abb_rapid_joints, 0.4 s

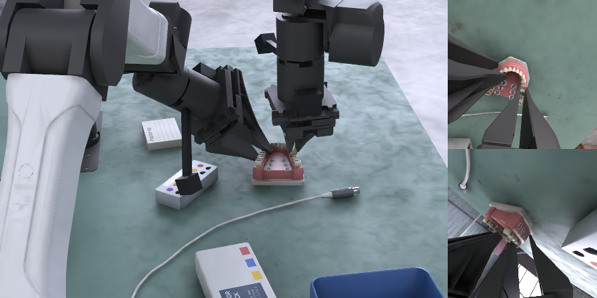R joints 74 44 80 18 131 -15, 320 173 887, 76 26 -59, -65 37 -66, 22. L joints 32 20 99 60 91 -56, 364 157 904, 2 0 -100, 100 3 2, 8. Camera 195 -675 1359, 8 87 -48, 99 -11 -3
T_ROB_R: MoveAbsJ [74.2,44.1,80.0,18.0,131.1,-15.1], vmax, fine, tool0;
T_ROB_R: g_MoveTo 21.6;
T_ROB_L: MoveAbsJ [31.8,19.8,98.9,60.2,90.5,-56.4], vmax, fine, tool0;
T_ROB_L: g_MoveTo 8.0;

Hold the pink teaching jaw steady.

T_ROB_R: g_MoveTo 20.7;
T_ROB_L: MoveAbsJ [31.8,20.6,99.0,59.8,90.5,-56.4], vmax, fine, tool0;
T_ROB_L: g_MoveTo 0.0;
